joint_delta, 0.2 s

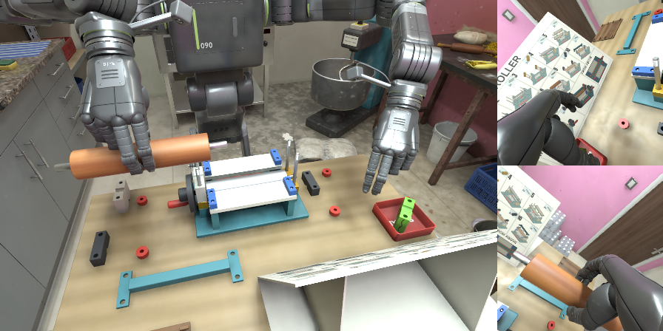R joints 111 37 -100 82 79 -69 49, 606 -194 1175, 0 0 -100, 100 -1 0, 38, tips 15 20 124, 23 72 125, 6 72 126, -10 43 55, -22 42 50. L joints 101 45 -110 78 105 -43 -9, 598 236 1038, 1 1 -100, -80 60 0, 86, tips 15 4 124, 24 -97 126, 6 -97 125, -10 -40 66, -21 -39 60. Torso joints 365. Base. Camera 966 -114 1429, -75 17 -64, 23 97 -1

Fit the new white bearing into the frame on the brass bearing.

R502500501499501498499485t502525493i499488497m499486495r500499500l501500501 L561479465599404504711500t500500500i500501500m500500500r500500500l501500499 B500500500
